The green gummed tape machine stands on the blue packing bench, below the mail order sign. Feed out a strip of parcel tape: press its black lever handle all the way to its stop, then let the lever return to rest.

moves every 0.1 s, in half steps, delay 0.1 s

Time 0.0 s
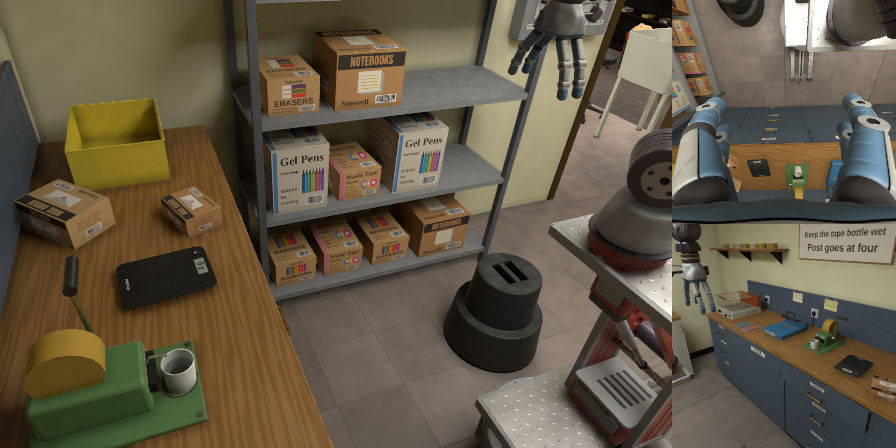C536 R612583489500600500537500407126t518426647i518574647m482574647r482426647e693510442

hold
B504500500
B515500500
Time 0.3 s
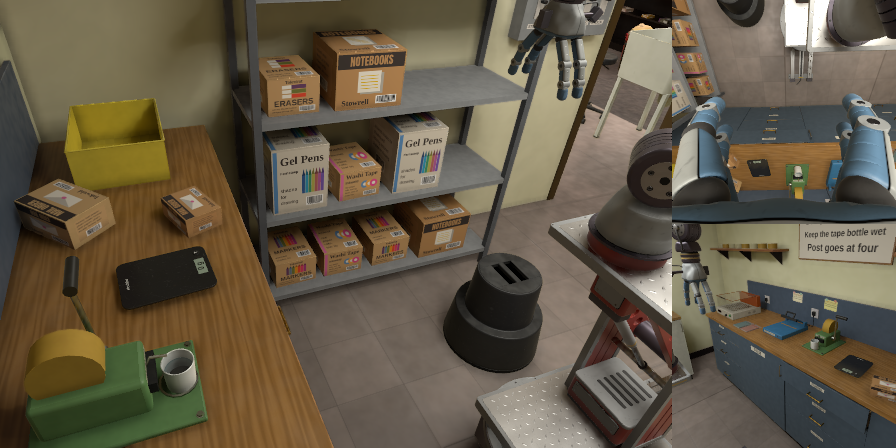C536 R612583489500600500537500407126t518426647i518574647m482574647r482426647e693510442

B530500500
B544500500
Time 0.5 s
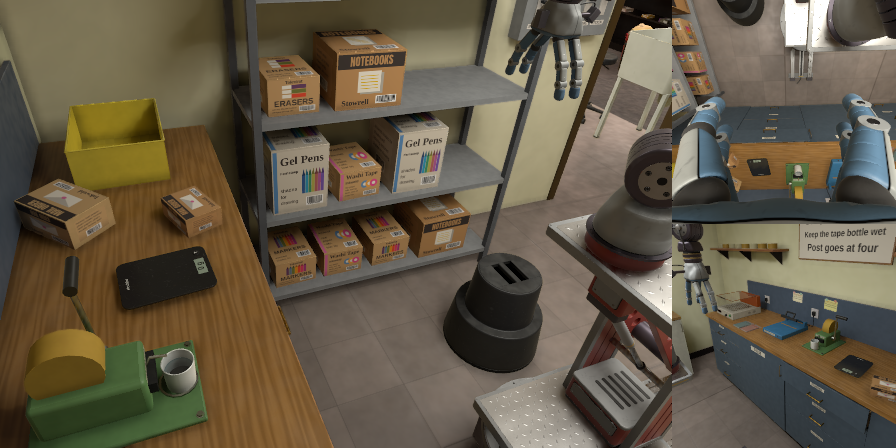C536 R608583488500600500537500407126t518426647i518574647m482574647r482426647e691509441

B554500500
B560500500
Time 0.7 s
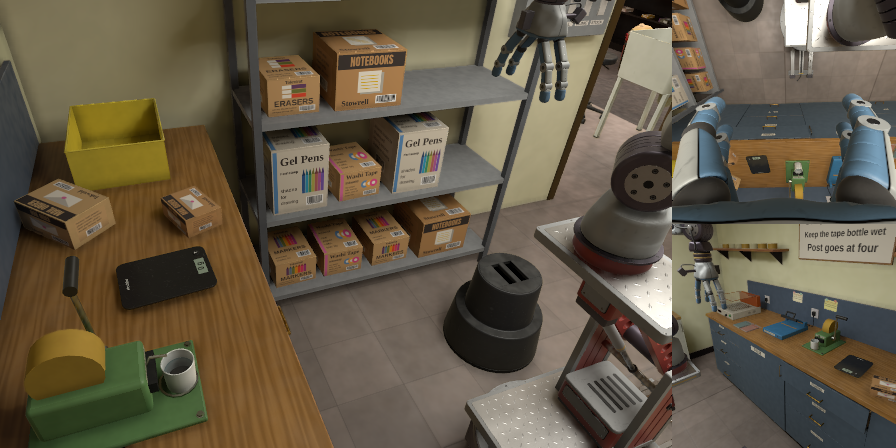C536 R599583484500600500537500407126t518426647i518574647m482574647r482426647e683510438

B562501500
B560501500
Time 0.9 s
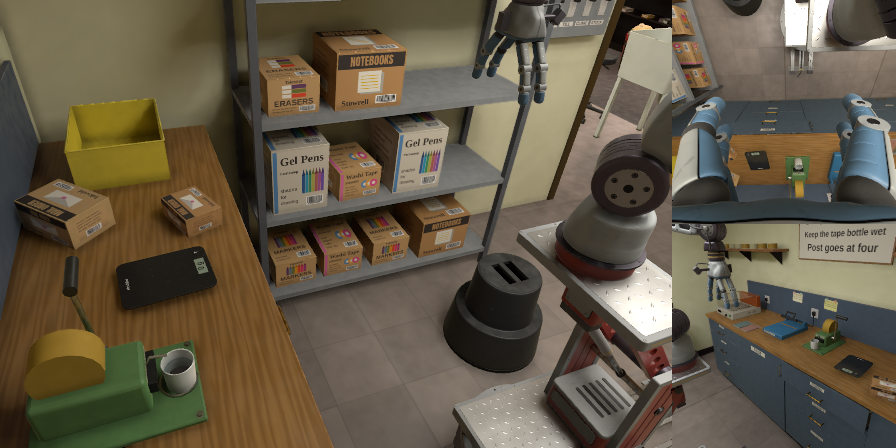C536 R587583479500600500537500407126t518426647i518574647m482574647r482426647e671510434

B553500499
B543499499
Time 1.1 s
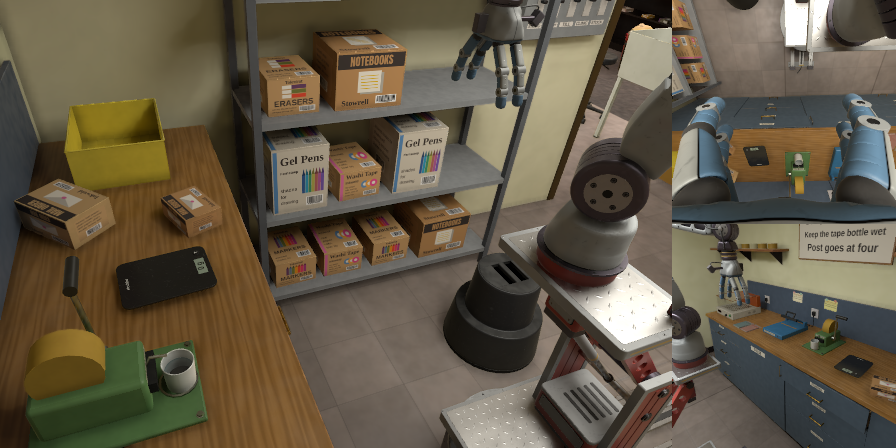C536 R575583474500600500537500407126t518426647i518574647m482574647r482426647e659510429

B530500500
B515501500
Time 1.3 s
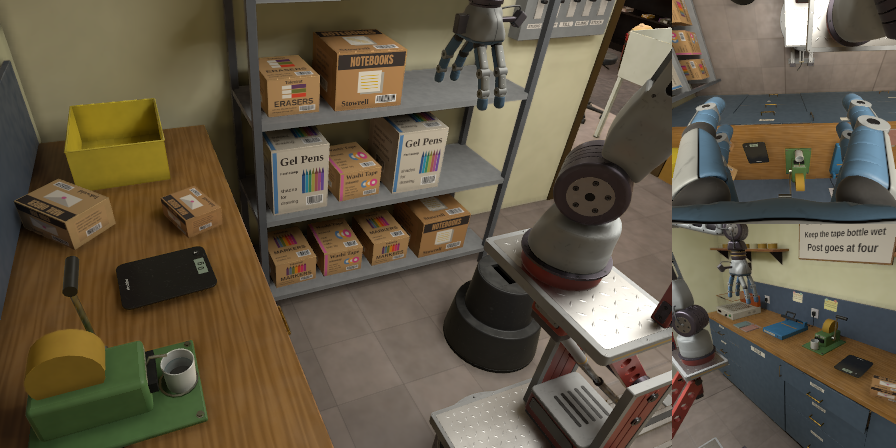C536 R567583472501600500537500407126t518426647i518574647m482574647r482426647e650510425

hold
hold
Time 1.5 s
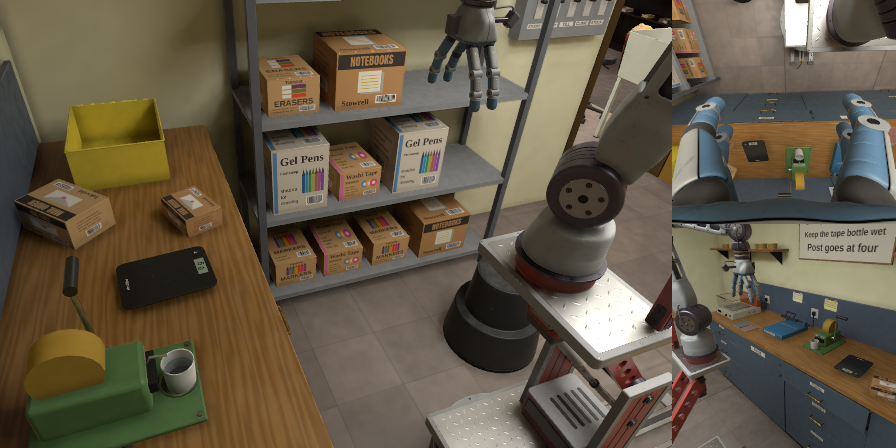C536 R565583470501600500537500407126t518426647i518574647m482574647r482426647e646510424

hold
hold
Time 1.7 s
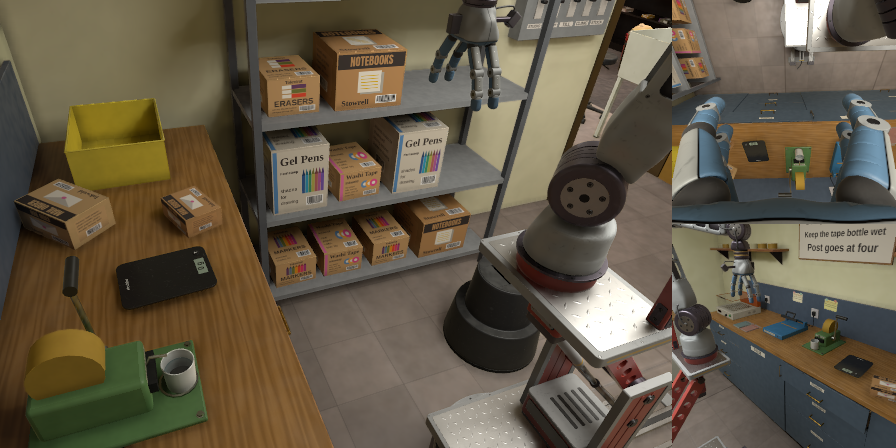C536 R566583471500600500537500407126t518426647i518574647m482574647r482426647e647509424

hold
R486504496498504501500t500501500
R470508490496508501500t500504500i500496500m500496500r500504500
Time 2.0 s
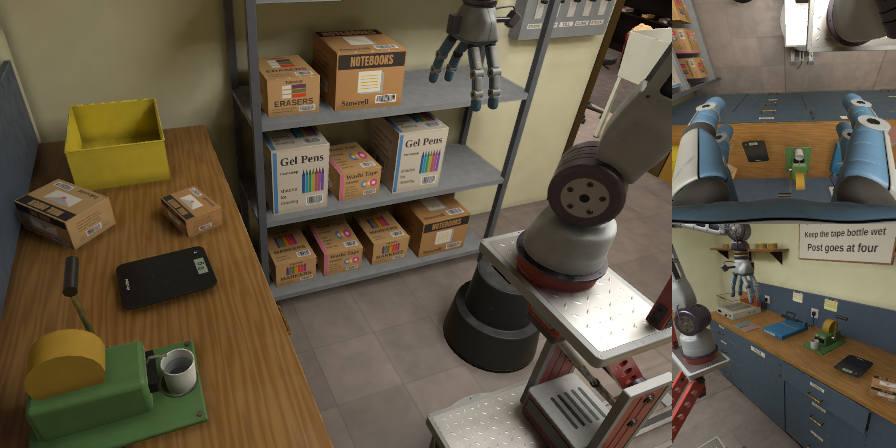C536 R566583471500600500537500407126t518426647i518574647m482574647r482426647e647510424

R452514485493512504500t500507500i500493500m500493500r500507500
R438516479491514505500t500510500i500490500m500490500r500510500
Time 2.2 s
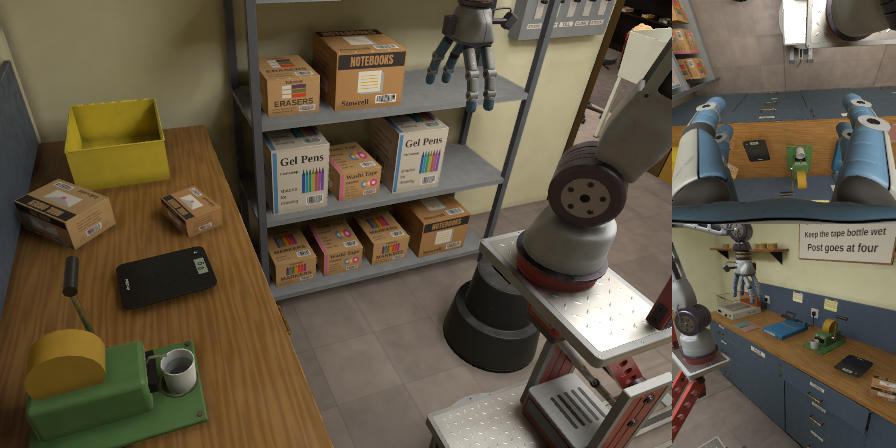C536 R563584470500600498534498406126t518428647i518573647m482573647r482427647e645509426

R417522474489520505500t500510500i500490500m500490500r500510500
R404526470487524506500t500509500i500489500m500489500r500511500
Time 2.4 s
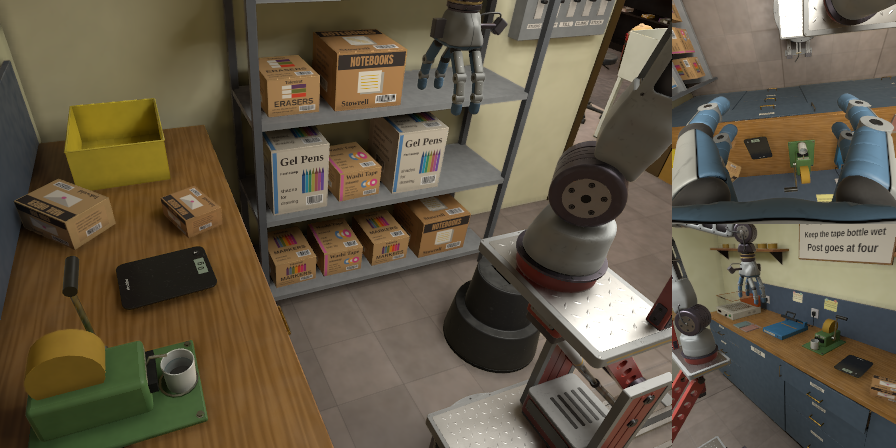C536 R557585468498600495529496404117t518433647i518567647m482567647r482433647e641508429

R399528467486526508500t500506500i500489500m500489500r500511500
R398528465486526508500t500505500i500489500m500489500r500511500
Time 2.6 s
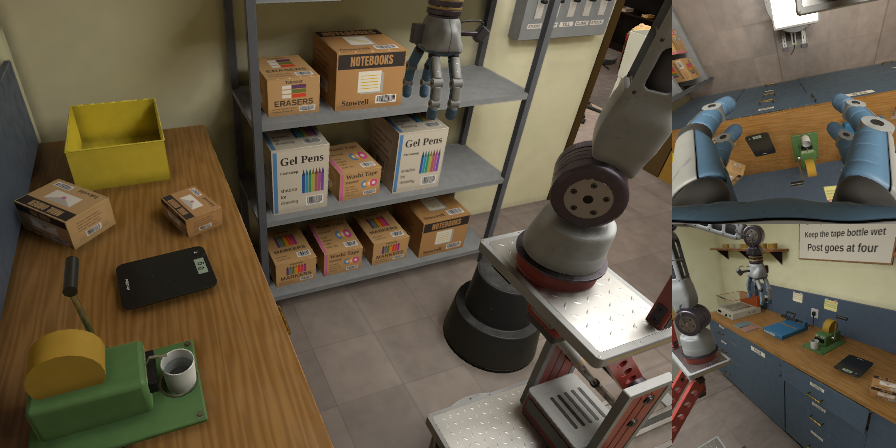C536 R547588464496600491521492403104t518440647i518560647m482560647r482440647e634507433

R398528465486526508500t500505500i500489500m500489500r500511500
R399530467486526508500t500506500i500489500m500489500r500511500
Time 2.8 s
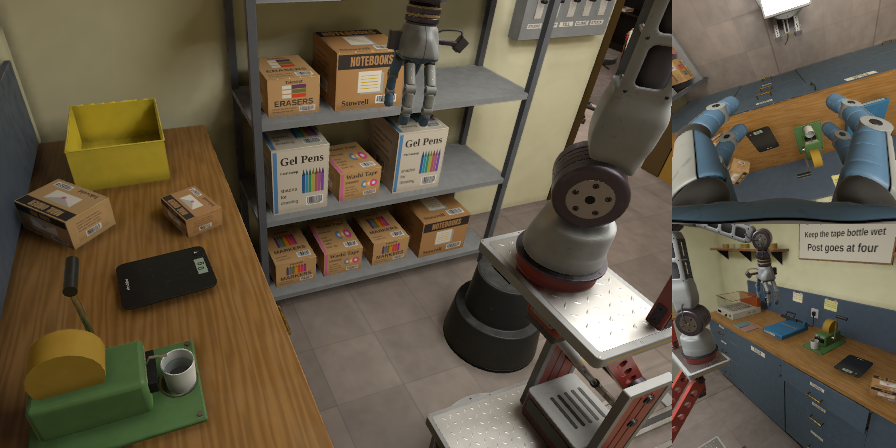C536 R536591460493599487512488401094t518443647i518553647m482553647r482447647e627506436

R399530467486526508500t500507500i500489500m500489500r500511500
R399530467486526508500t500508500i500489500m500489500r500511500
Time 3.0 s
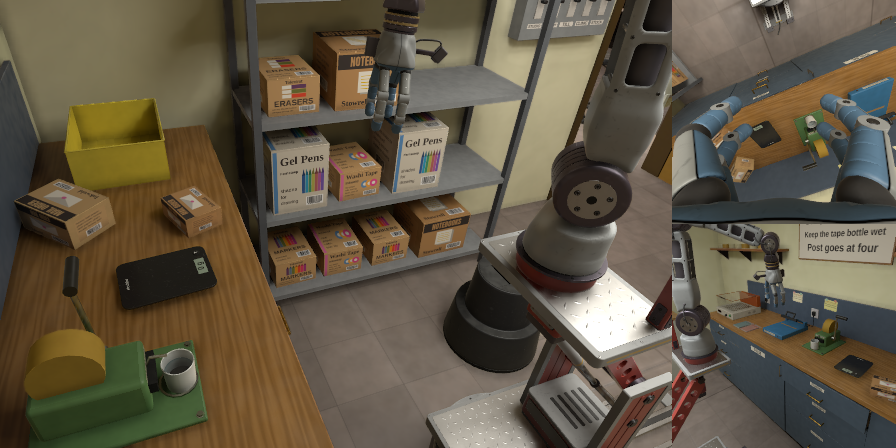C536 R526594456490598483503483401085t518447647i518547647m482547647r482453647e619506439

R397530467486526508500t500509500i500489500m500489500r500511500
R399530467486526508500t500509500i500495500m500495500r500505500
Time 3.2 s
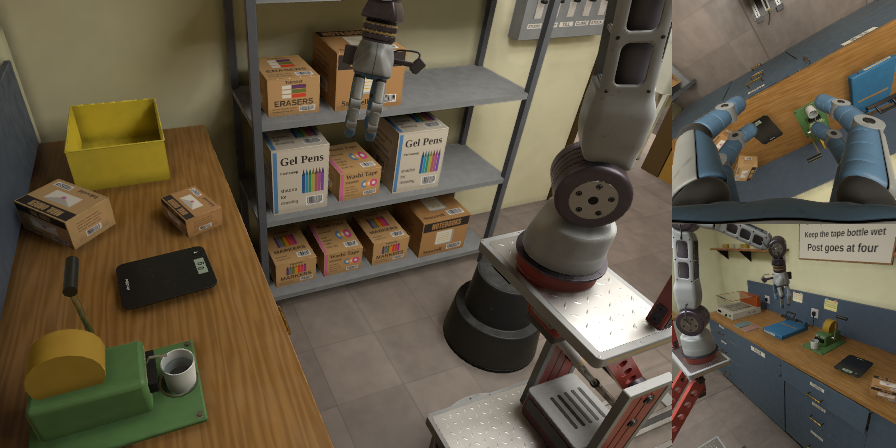C536 R515597453486597479494478403074t518451647i518541647m482541647r482459647e611507441

R399530467486526508500t500509500i500495500m500495500r500505500
R399530467486526508500t500509500
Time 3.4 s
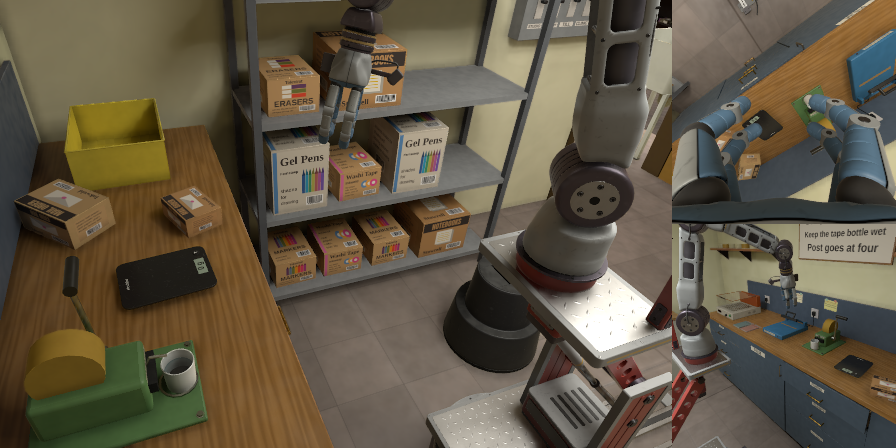C536 R504600449482595476486474405062t518457647i518535647m482535647r482465647e602508443

R399532467486526508500t500505500
R398532465486526508500t500501499
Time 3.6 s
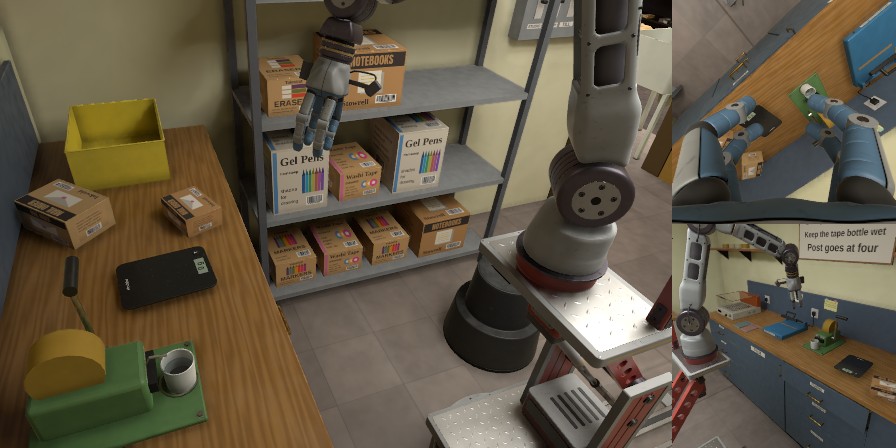C536 R494603445477594474478469408056t518462647i518534647m482534647r482466647e594510444

R398530465486526508500t500502500
R399532467486526508500
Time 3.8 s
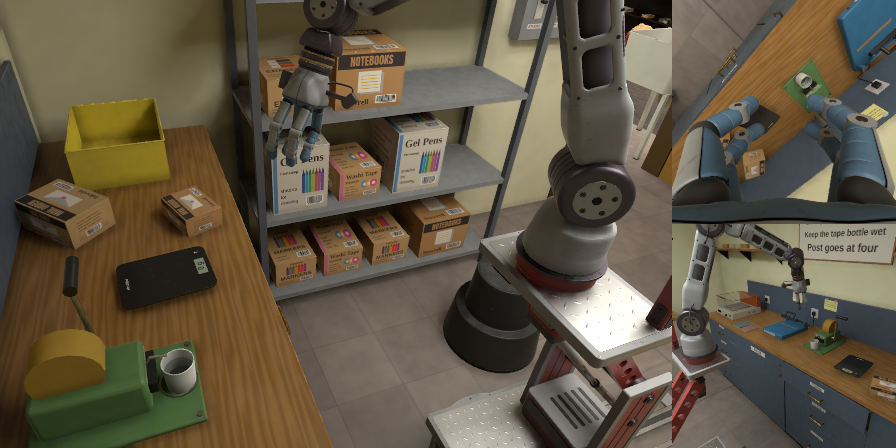C536 R483607441473592471470464412053t518465647i518533647m482533647r482467647e586513445

R399534467486526508500
R399534467486526508500t500501500
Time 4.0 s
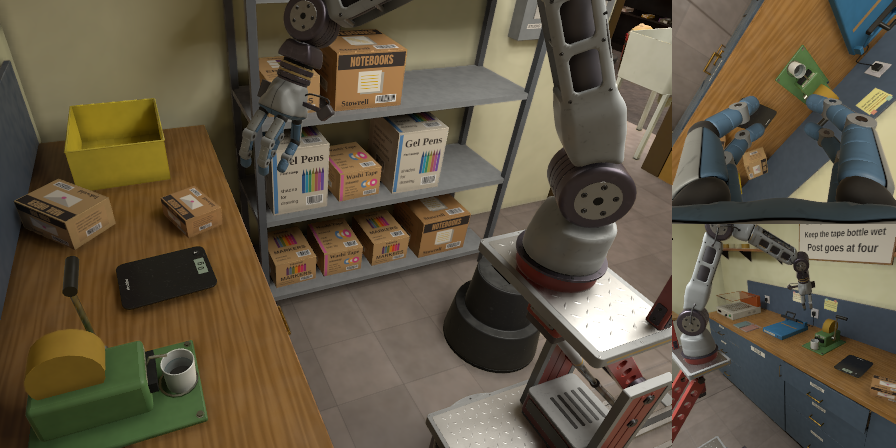C536 R473610437468590469463459417051t518466647i518533647m482533647r482467647e579516445

R399534467486526508500
R401534466486526508500
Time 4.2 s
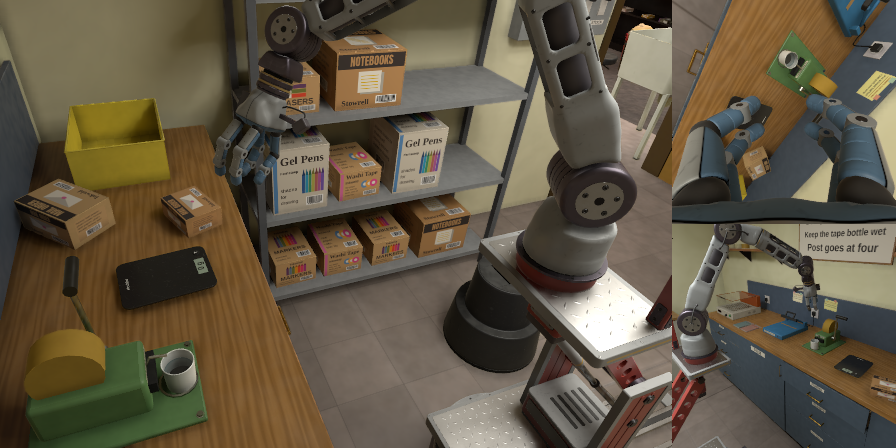C536 R462614434463587468456454423051t518466647i518533647m482533647r482467647e571520444

R401536466488526508500
R401536466488526508500
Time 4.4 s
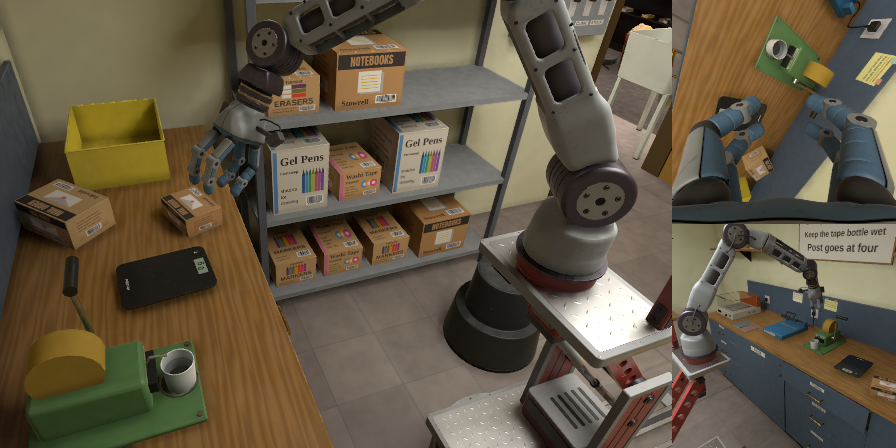C536 R452617430459585467451449430050t518467647i518533647m482533647r482467647e563524443

R399538469486526508500
R401538468486526510500
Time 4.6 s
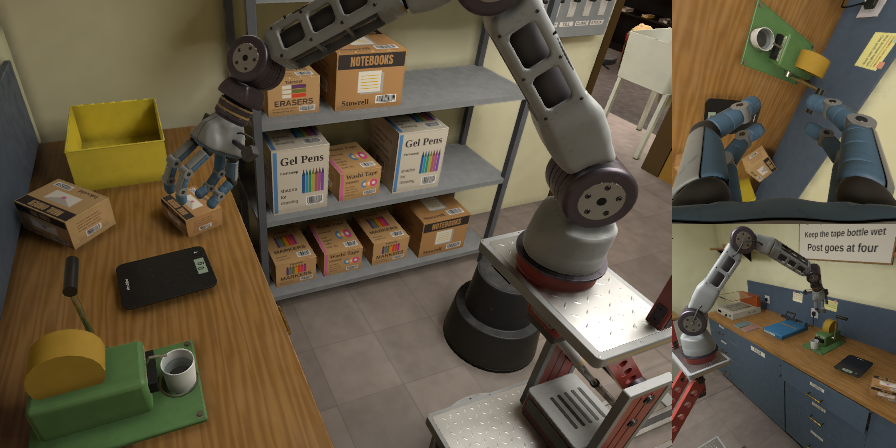C536 R442621426454583468445445437050t518467647i518533647m482533647r482467647e556530442

R401540468486526508500
R403542466486526508500
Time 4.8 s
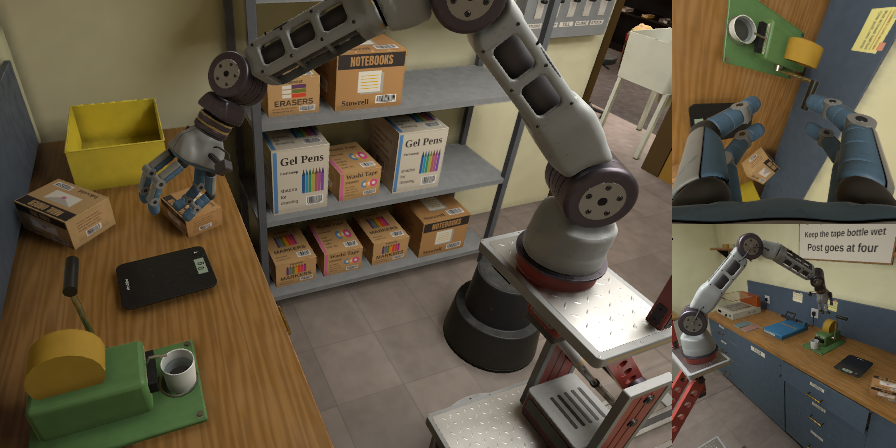C536 R431625423449580468441441445050t518467647i518533647m482533647r482467647e549536441

R403548468486526508500
R409548466488526508500
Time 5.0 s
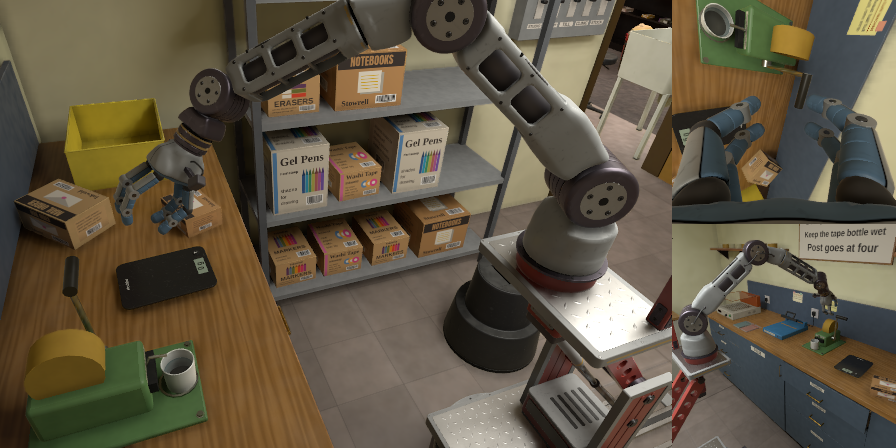C536 R421630419445577469438437454050t518467647i518533647m482533647r482467647e542543439

R419544471490522507500
R433540478490518507500
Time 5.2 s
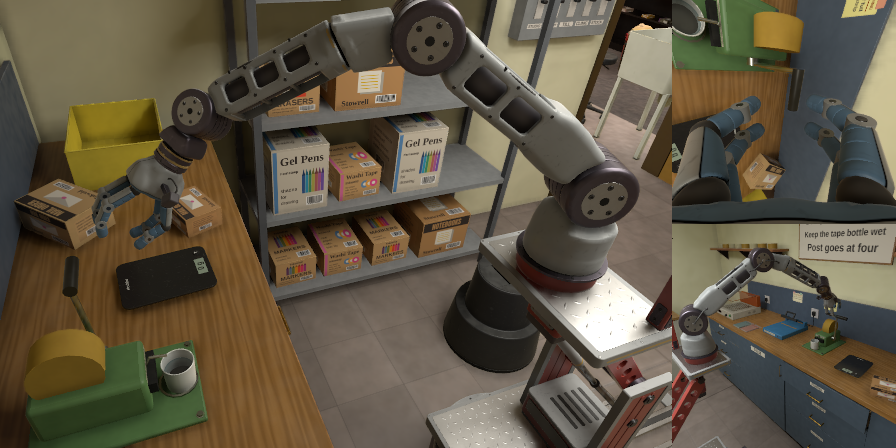C536 R411635415440575471435434462050t518467647i518533647m482533647r482467647e536551436

R452532485492514507500
R468526491495510504500
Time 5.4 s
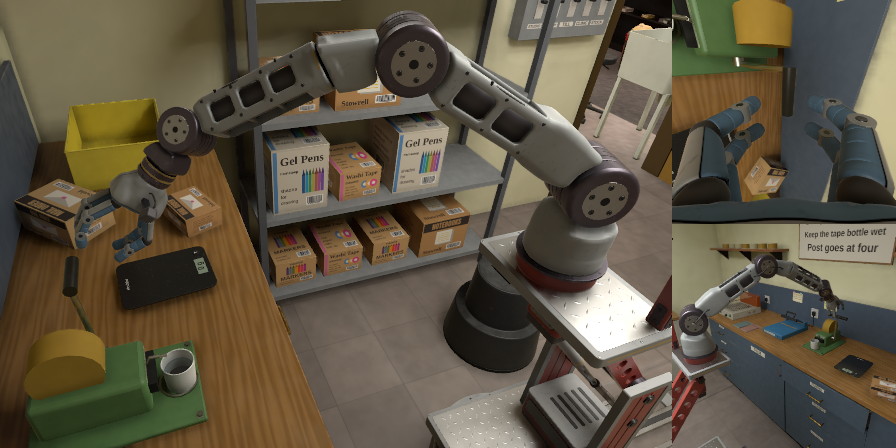C536 R404639412437573473434431469050t518467647i518533647m482533647r482467647e531559434

R484512494497506503500
hold
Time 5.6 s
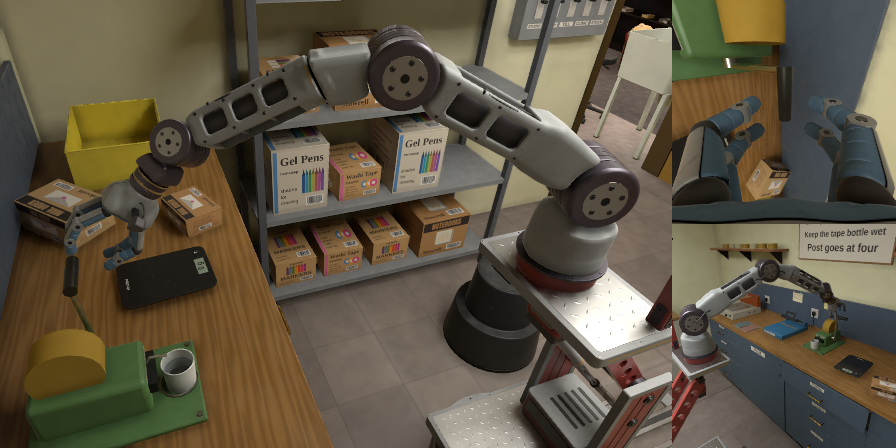C536 R401642411435571473434430473050t518467647i518533647m482533647r482467647e529563434

hold
hold
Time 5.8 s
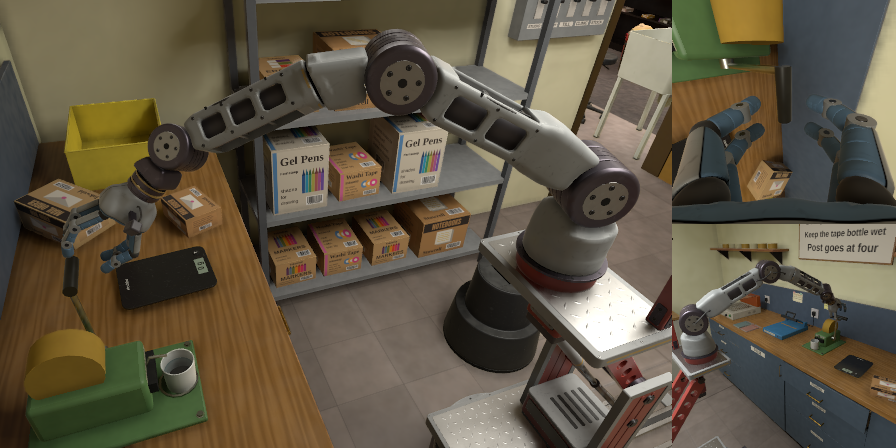C536 R400643411434571474434429474050t518467647i518533647m482533647r482467647e529563433

hold
R494502495
R487508491
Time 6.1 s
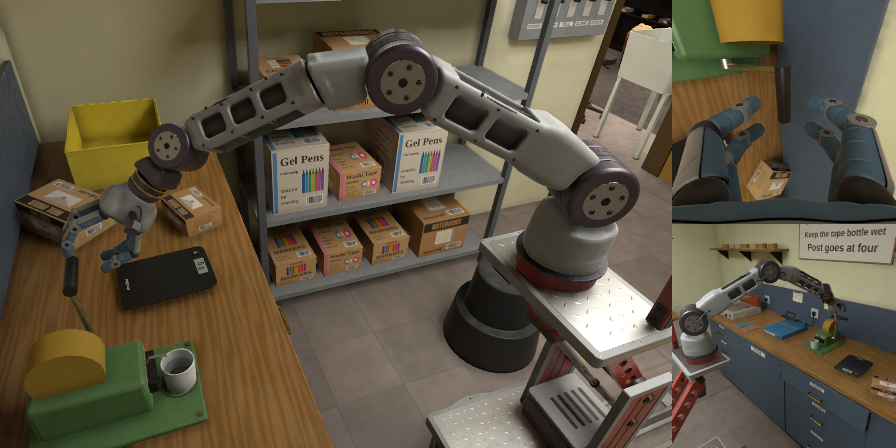C536 R400643411434571474434429474050t518467647i518533647m482533647r482467647e529563433

R477522486
R469534486
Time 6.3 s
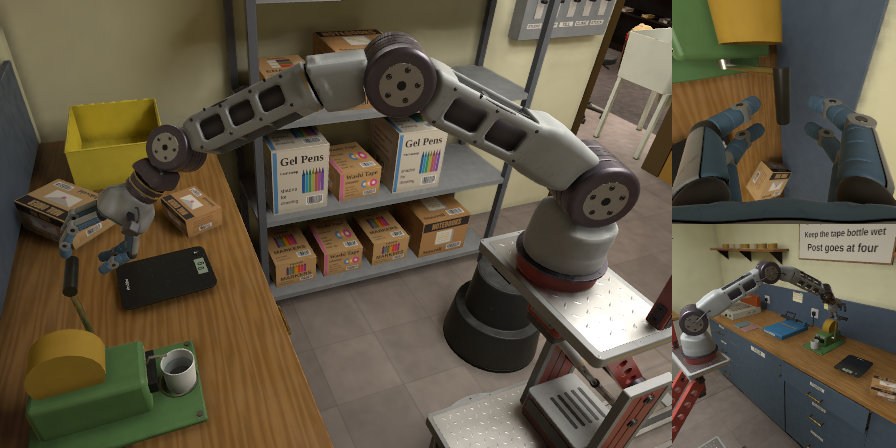C536 R399643410434571474434429474050t518467647i518533647m482533647r482467647e528565433

R465544485
R468544489
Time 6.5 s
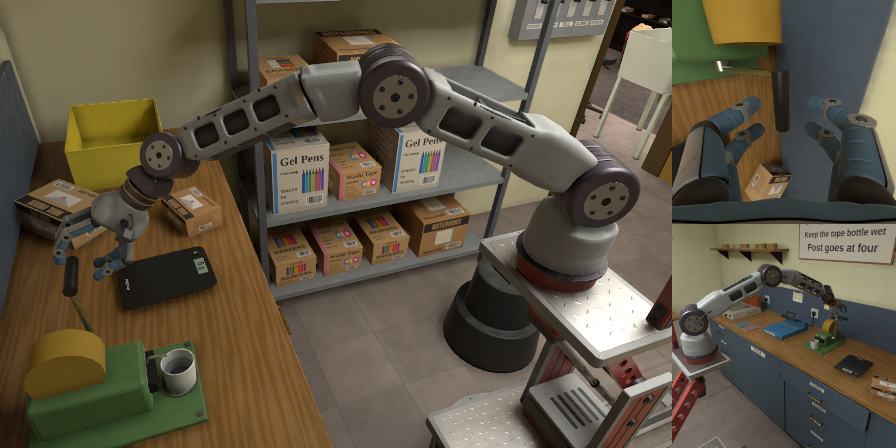C536 R396647409434571474434429474050t518467647i518533647m482533647r482467647e526570432

R479544493
R491542498
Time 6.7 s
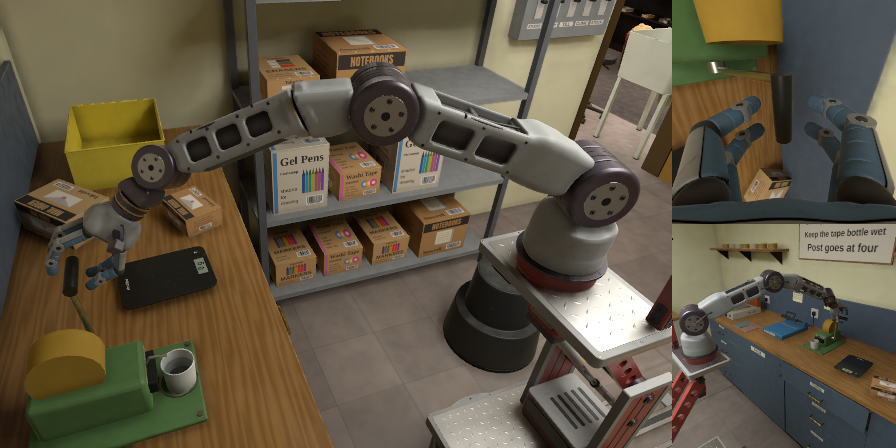C536 R392651407434571474434429474050t518467647i518533647m482533647r482467647e523578431

R504538501
R514532504
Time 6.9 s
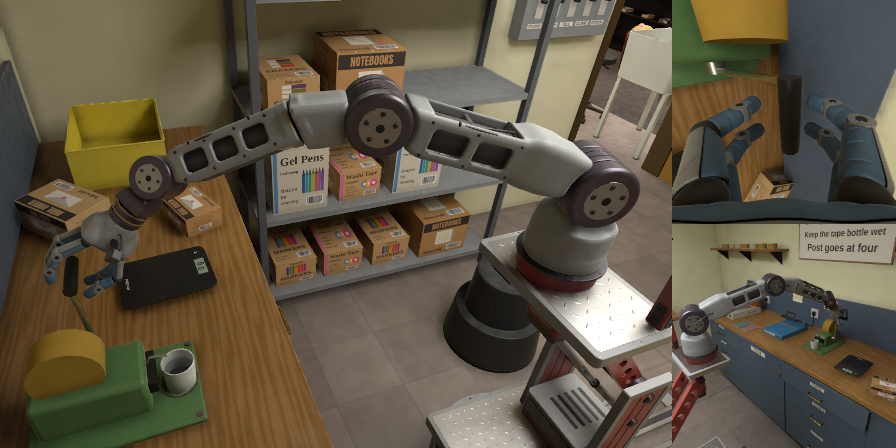C536 R391656407434571474434429474050t518467647i518533647m482533647r482467647e522581431

R529518513502498499500
R545508518503498495500
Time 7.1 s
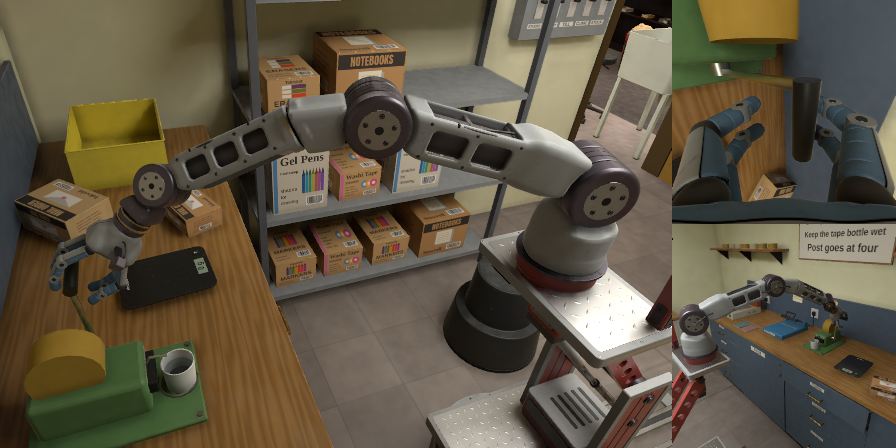C536 R392659407434571474434429474050t518467647i518533647m482533647r482467647e522581431

R561508524502500493500
R573514529502500493500i500497499m500497499
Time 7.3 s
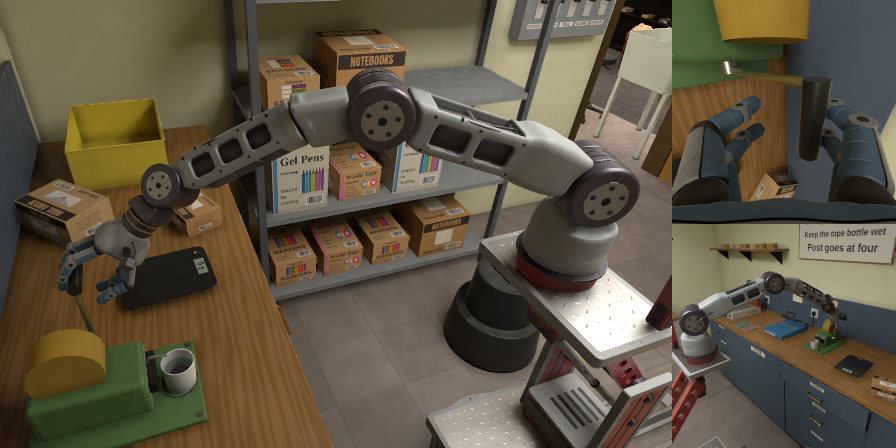C536 R396660409435571474434430473053t518467647i518536647m482535647r482467647e523577432

R580524531504500491500i500495499
R584534532503500489500m500494499
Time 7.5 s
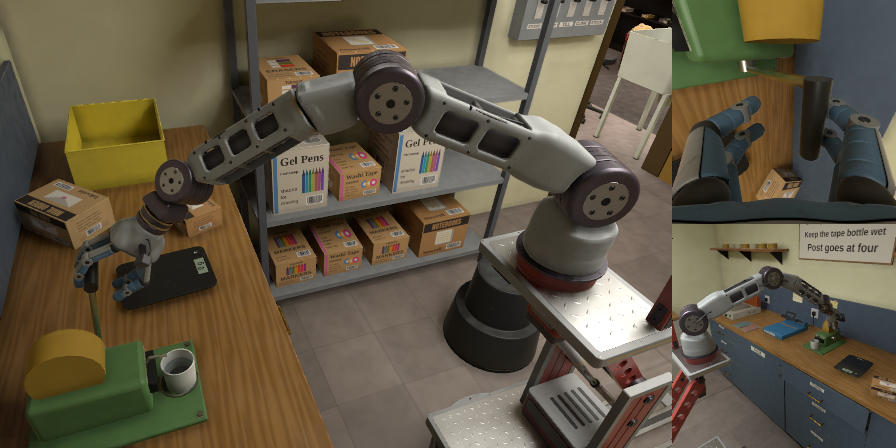C536 R403661412436573474433431473055t518467647i518537647m482537647r482467647e526570433

R582544530503500489500i500493499m500493499
R575550530504500491500i500493499m500493499
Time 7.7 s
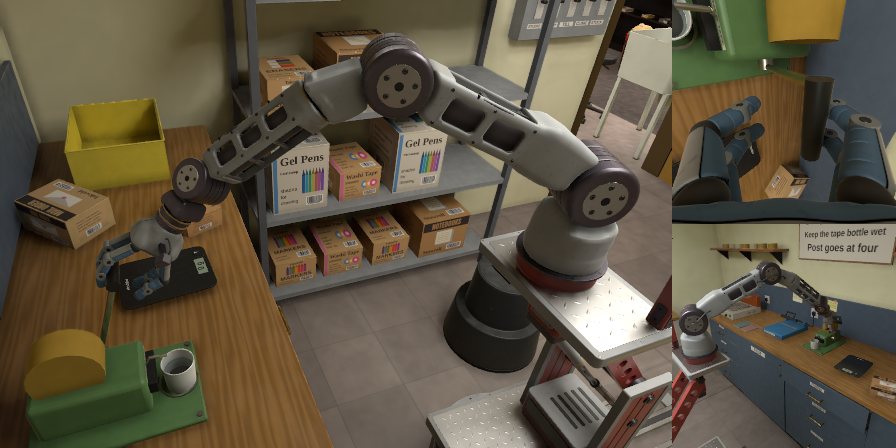C536 R411663415439575475430434472054t518467647i518537647m482537647r482467647e528564435

R565556525504500491500i500492499m500492499
R556554521504500491500
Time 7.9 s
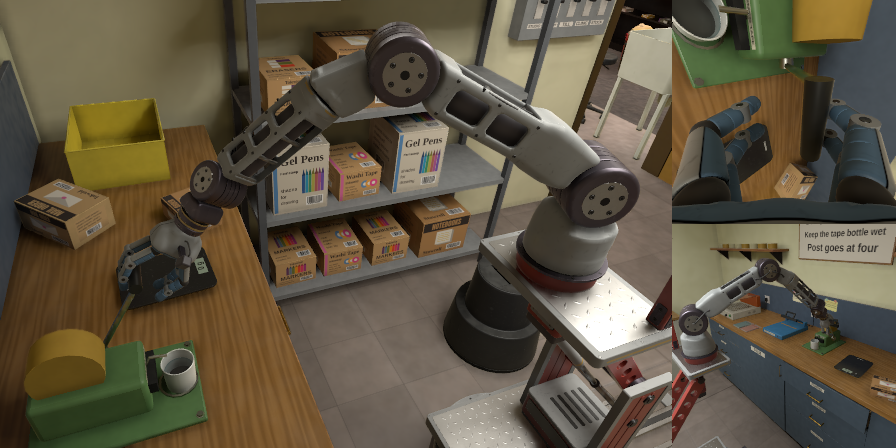C536 R419668418441577476428436471053t518467647i518536646m482536646r482467647e530561436

R544548516i500493500m500493500
R535542513502500493500i500493500m500493500
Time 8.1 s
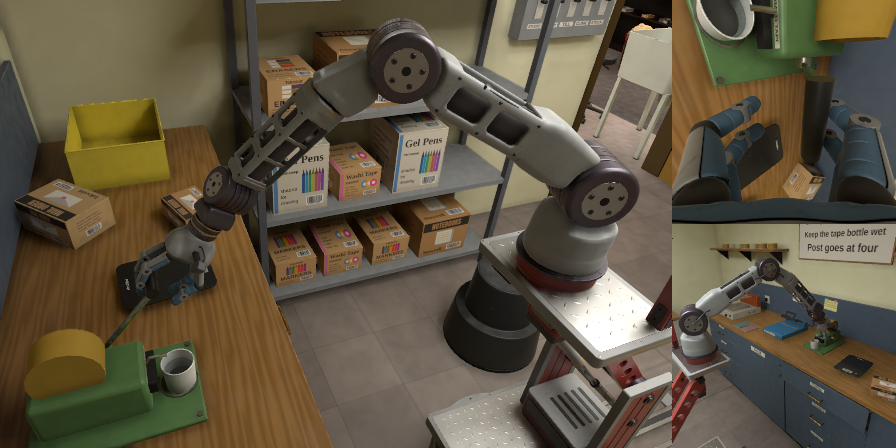C536 R424673420443579477427439471052t518467647i518535646m482535646r482467647e530560437

R526538509i500493500m500493500
R521532507501500496500i500493500m500493500
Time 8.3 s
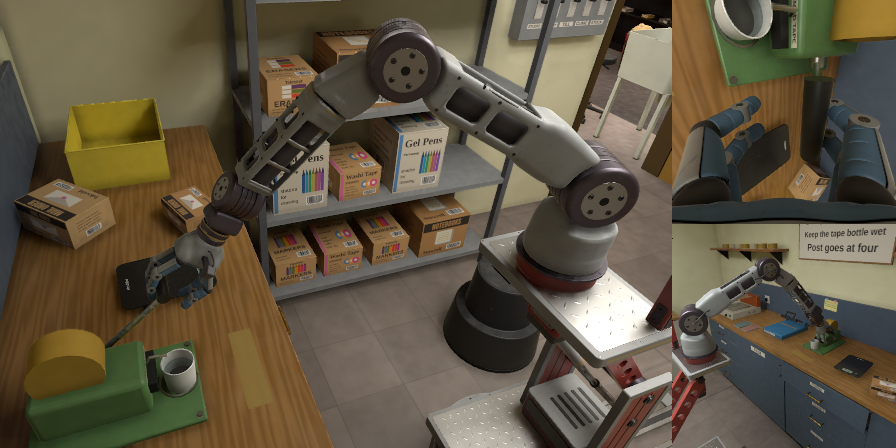C536 R428677422444580478426440470052t518467647i518534646m482534646r482467647e530560437

R518528505501500496500m500493500
R516526506i500492500
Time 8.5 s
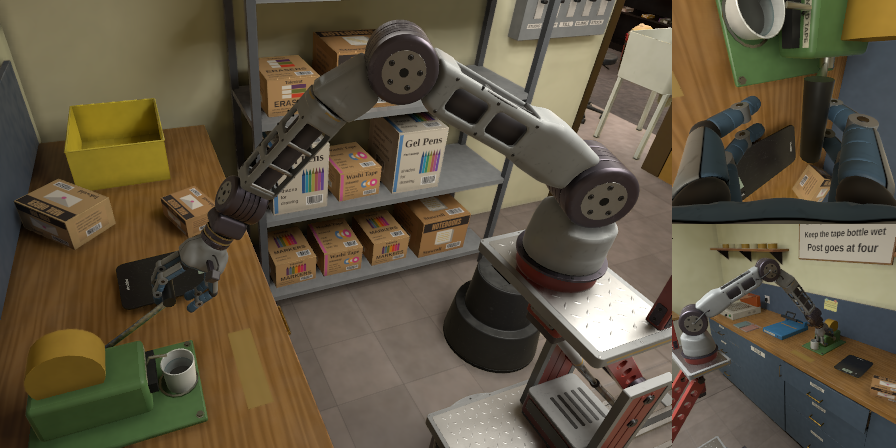C536 R430679422445581478425441470052t518467647i518534647m482534647r482467647e530561438

Ri500489499m500489499
R511522503i500486499m500486499
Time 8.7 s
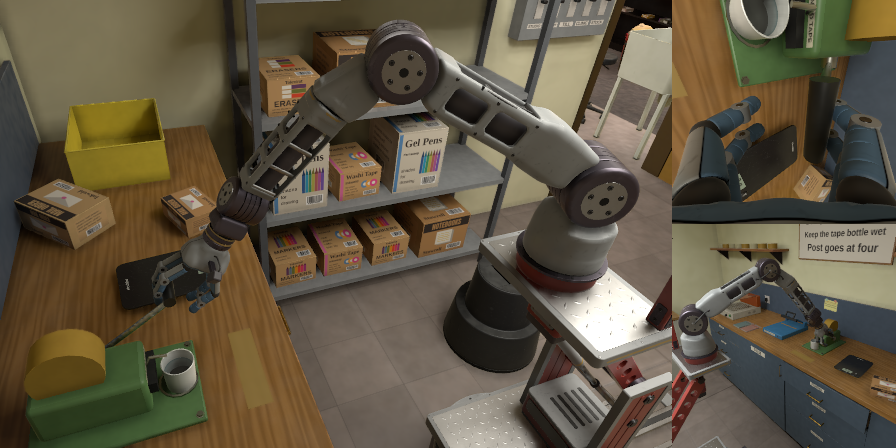C536 R430680423446581478425441470057t518467647i518539647m482539647r482467647e530561438

Ri500483499m500483499
Ri500482498m500482498
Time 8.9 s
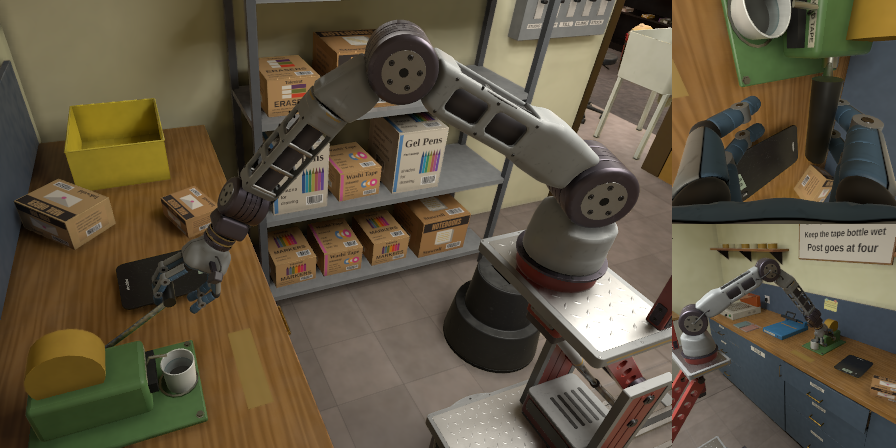C536 R430680423445581478425441470058t518467647i518541647m482541647r482467647e530561438

R507518502i500480498m500480498
R500506500i500479498m500479498
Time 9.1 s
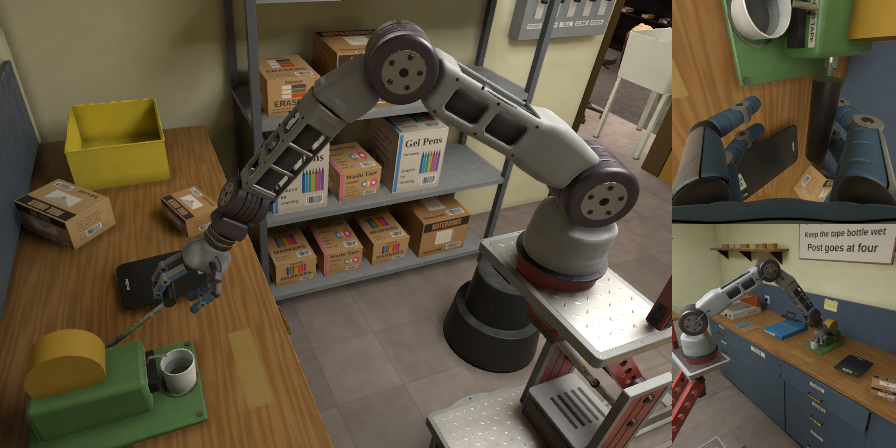C536 R430680423446581478425441470058t518467647i518541647m482541647r482467647e530561438

R491490496500500500500i500478498m500479498
R476472490499500504500m500480498
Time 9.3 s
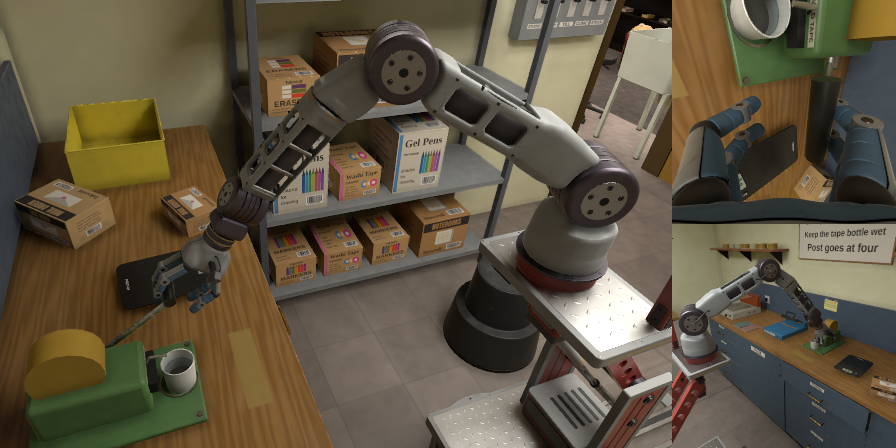C536 R430680423446581478425442470055t518467647i518537646m482537646r482467647e530561438

R462454484496500507500i500485497m500485497
R446440480496500509500
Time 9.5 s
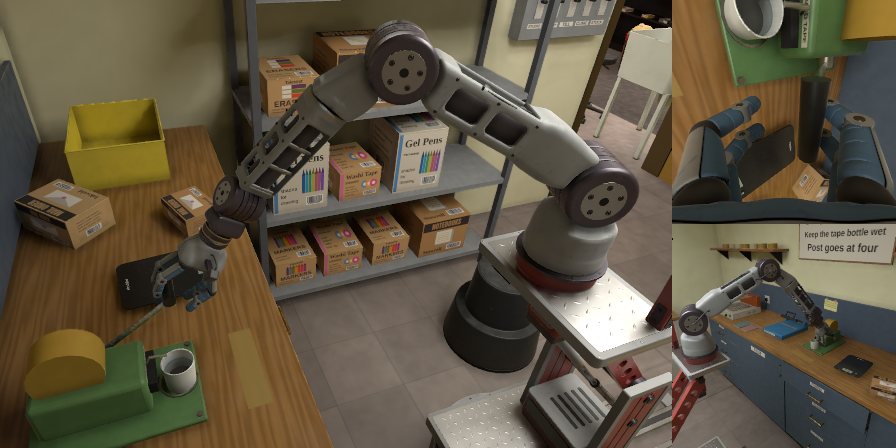C536 R428678422445581479425441470045t518467647i518527646m482527646r482467647e530561437

R435438475496500509500i500494498m500494498
R425442470495500510500i500497500m500497500
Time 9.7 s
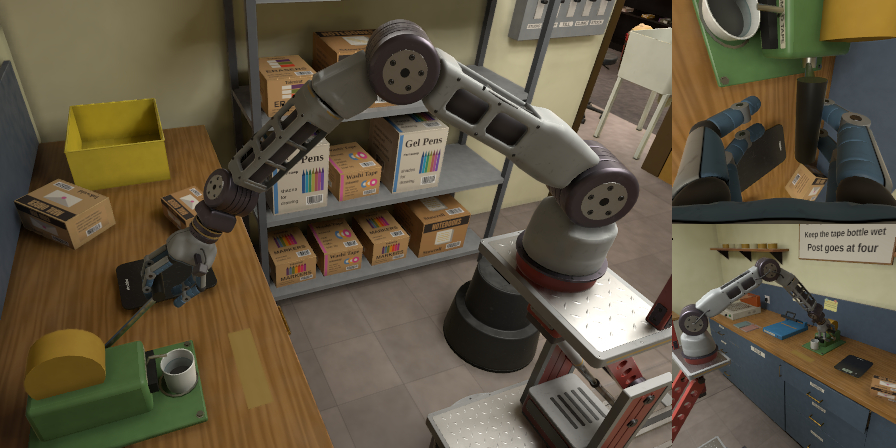C536 R422672420443579478427439471041t518467647i518523645m482523645r482467647e530561436

R418450468495500512500i500500501m500501500
R418462468495500512500i500502501m500502501
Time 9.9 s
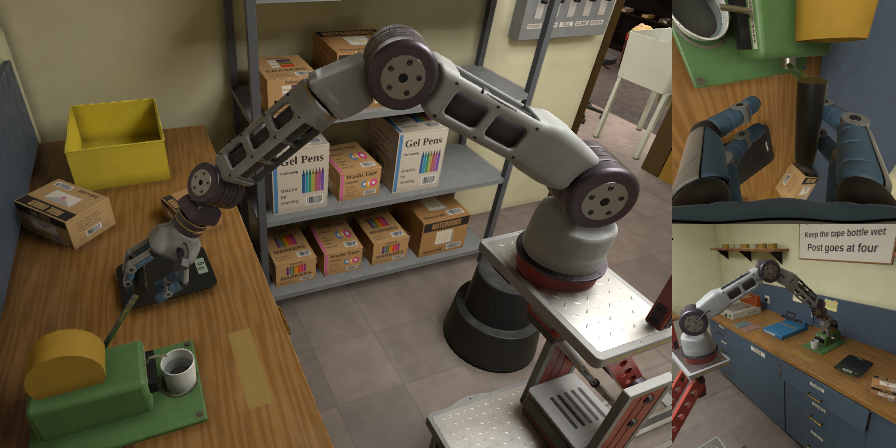C536 R415666416441577477428437471040t518467647i518523645m482523645r482467647e529563435

R423472470495500512500i500504500m500504500
R434482473496498509500i500504500m500504501
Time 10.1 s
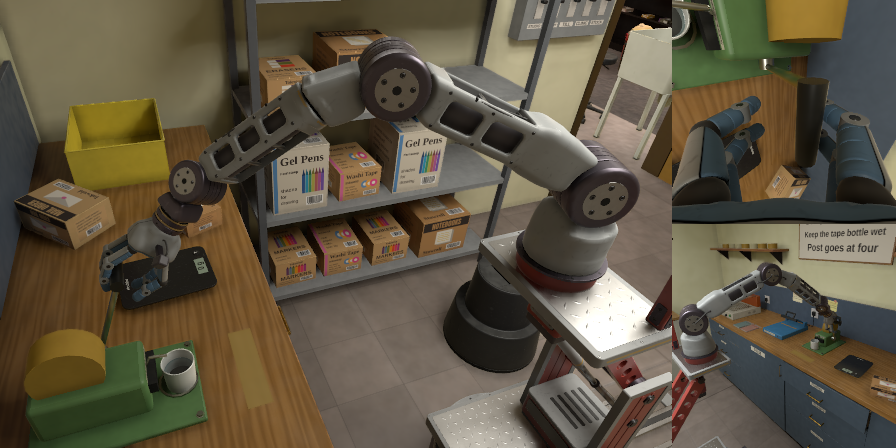C536 R406663413439575476430434472042t518467647i518524646m482524646r482467647e527568434

R445488476496500507500i500504500m500505501
R457492481498500507500i500504500m500504501
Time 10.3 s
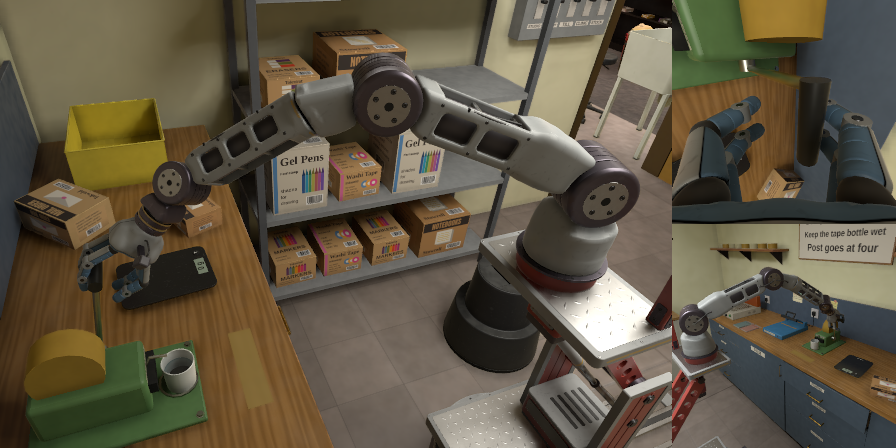C536 R399661410437573475432432473045t518467647i518528646m482527646r482467647e524574432

R467492487i500504500m500503500
R477484492m500502500
